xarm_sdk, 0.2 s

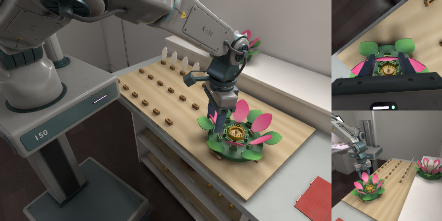R 507 274 116, -1 -3 -100, -74 68 -1, 52. Base. Camera 689 -186 549, -48 61 -63, 79 61 -2
arm.set_servo_cartesian([506.6, 274.1, 116.4, -179.3, -1.6, -132.5])
arm.set_gripper_position(405)
base.move(0.0, 0.0, 0.0)

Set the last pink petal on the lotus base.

arm.set_servo_cartesian([506.0, 273.7, 109.9, -179.3, -3.0, -132.5])
arm.set_gripper_position(387)
base.move(0.2, 0.1, 0.0)
